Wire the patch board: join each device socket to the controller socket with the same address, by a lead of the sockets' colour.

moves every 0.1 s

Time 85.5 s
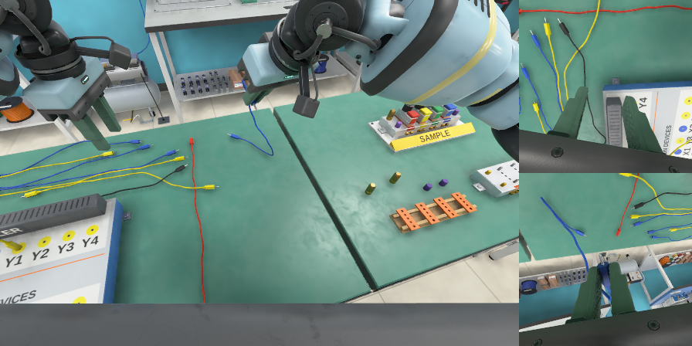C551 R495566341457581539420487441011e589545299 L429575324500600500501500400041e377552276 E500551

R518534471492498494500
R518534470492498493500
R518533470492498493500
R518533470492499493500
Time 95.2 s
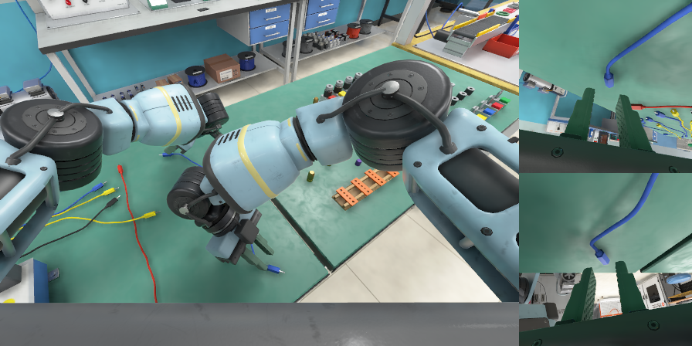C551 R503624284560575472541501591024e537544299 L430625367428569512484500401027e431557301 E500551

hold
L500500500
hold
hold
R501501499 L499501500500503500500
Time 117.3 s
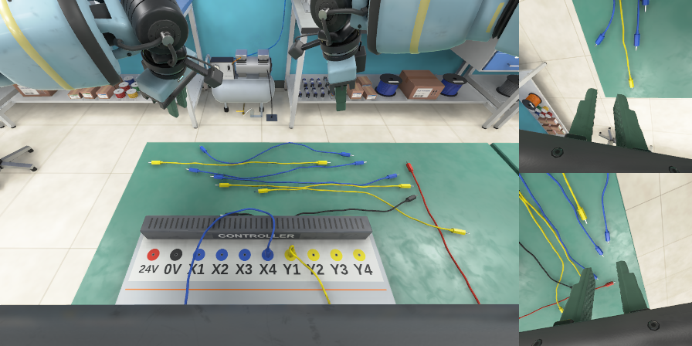C551 R548581363533594512508485598026e579520297 L453581355478591534452520415021e400533291 E500551

R529521510495494483500 L507522525505509516500
R526525509495494483500 L506526524505510516500
R524530509496493483500 L506531521504510516500
R519536507496494484500 L505536517504508514500
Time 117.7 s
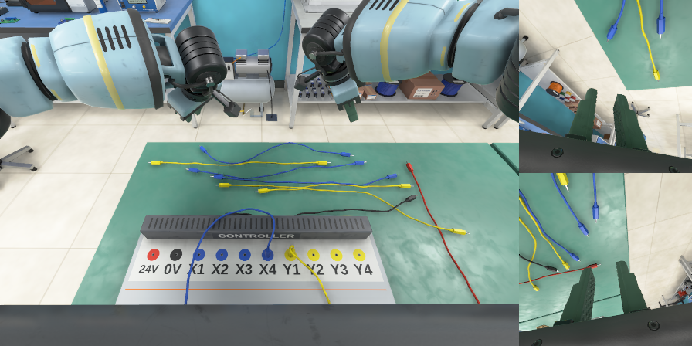C551 R559593367555583510496491600026e574527300 L456593365462582544436512424021e412537297 E500551

R514540505496494486500 L504540513504508513500
R507541503497495489500 L502543507503507511500
R502542502498496490500e484535505 L502543503503505509500
R500543501498497491500e483539503 L502543501503505508500
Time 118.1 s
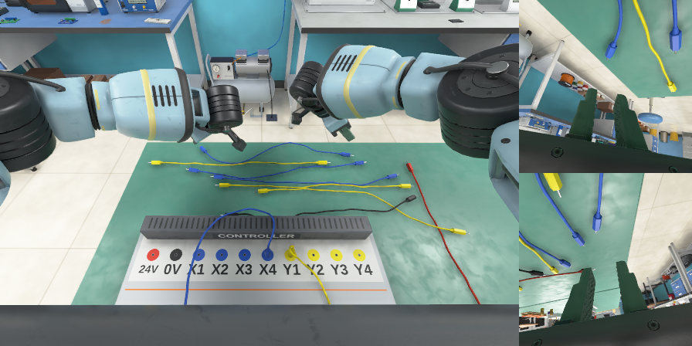C551 R562611368567573510488497599026e566541303 L457612367454573551428504430021e420545299 E500551

R499541500498497493500e485538501 L501540500502505507500
R499530500499497495500e488529499 L500530500502503505500
R500519500499498496500e490519498 L500519499501502503500
R500508500 L500508500
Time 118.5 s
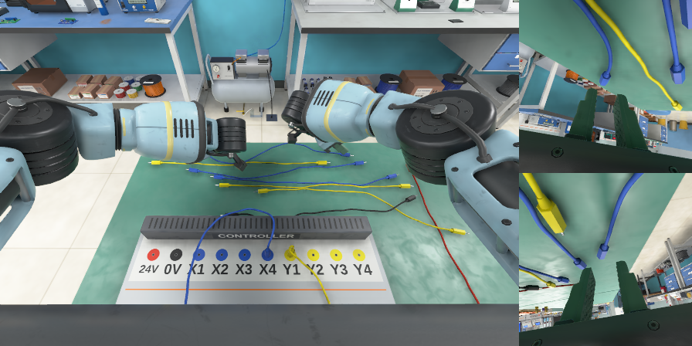C551 R562623368572568510485500599026e560554303 L457623367452568555425500434021e424553300 E500551

hold
hold
hold
R503502501 L499503502500500501500
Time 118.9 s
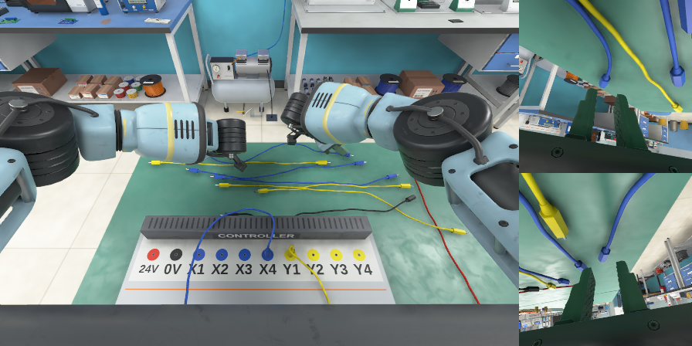C551 R561623368572568511485500599026e560555303 L457624368452568555425500434021e424553300 E500551

R506505502 L497506505
R507508502 L496509507
R507508502 L495509508500501500500
R505508502501500500500 L496509506
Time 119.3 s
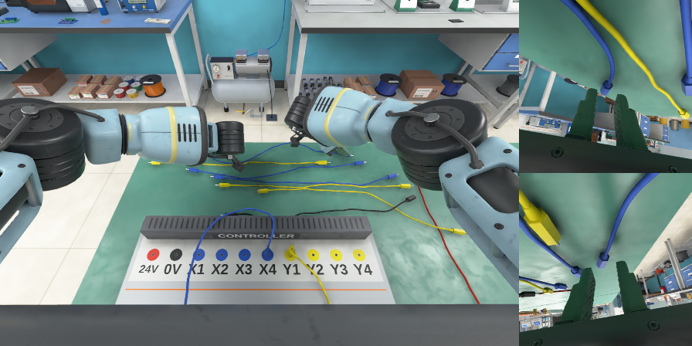C551 R564626369572568511485500599026e560557302 L455627370452568555424500434021e425556300 E500551

R504508501 L497509503
R502508500e501510499 L499509502
R502507500e500510499 L499507502
R501505500e500506499
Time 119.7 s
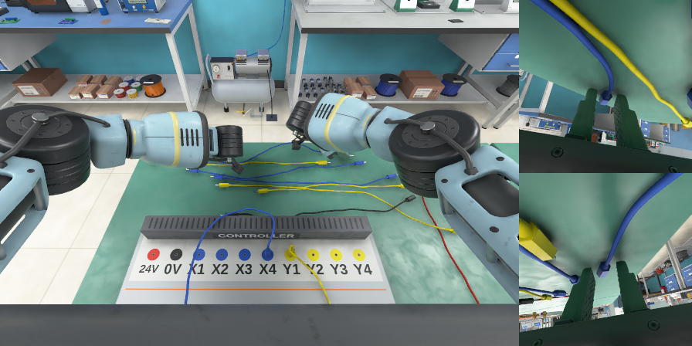C551 R566630370572568511485500599026e560561302 L455631372452568555424500435021e426558300 E500551

Re500502500 L500501500
hold
R499500500500500500474 L500501500500500500479
hold
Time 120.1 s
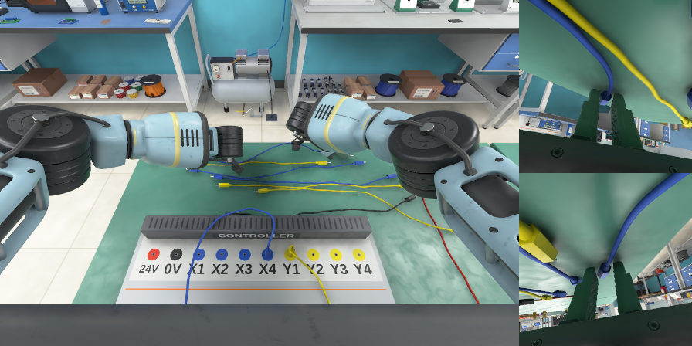C551 R565630369572568511485500599015e560561302 L455631372452568555424500435012e426558300 E500551

hold
hold
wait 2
R500494501500500501500 L501494500
R498486501500501502500 L501485499499499498500
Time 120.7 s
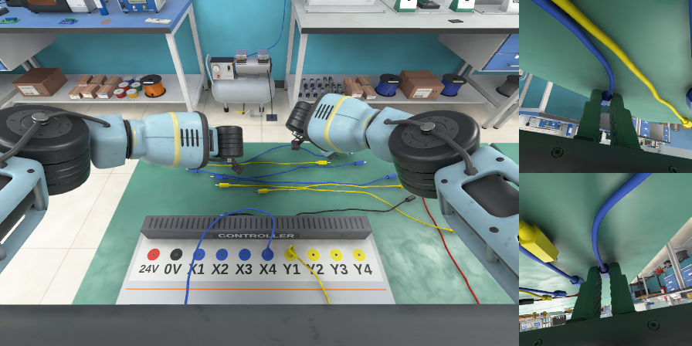C551 R565629369572568511485500599011e561560302 L455630371452568555424500435012e426558300 E500551

R496473500500502506500 L500472497498496493500
R493464498501503511500 L499464494497493489500
R492458497502504514500 L498458494497491486500
R491459496501504515500 L498457493496491485500
